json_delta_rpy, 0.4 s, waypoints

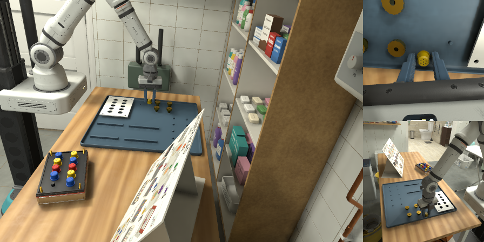R 533 12 21, 1 0 -100, -99 -17 0, 29. Base. Camera 643 -1196 614, 4 86 -50, 99 1 10

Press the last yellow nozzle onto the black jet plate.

{"arm": {"grip": 0.09}, "base": {"forward": -0.1, "left": 0.0, "turn_left": 0.0}}
